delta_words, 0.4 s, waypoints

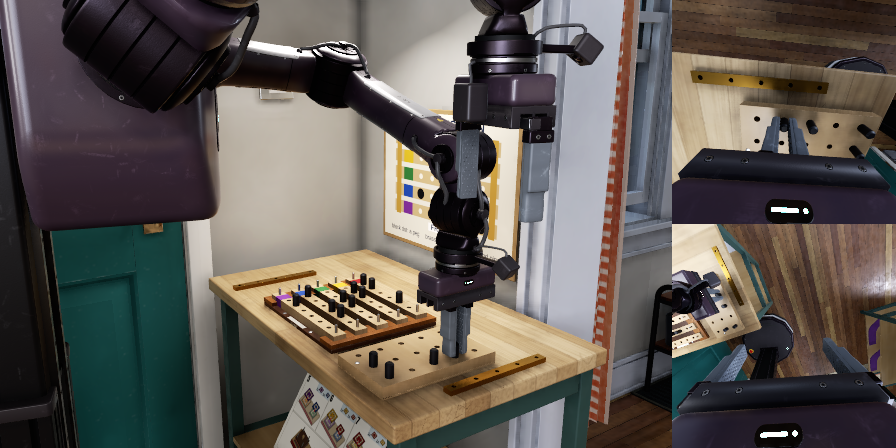R 161 121 606, 0 100 0, 29 0 -96, 110. L 172 394 842, 0 100 0, -86 0 -52, 12. Base. Camera 1252, 0 24 97, 100 1 0

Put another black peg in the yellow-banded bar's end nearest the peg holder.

R right 0 tipaway 0 L left 5 up 44 away 11 close 6 B500500500
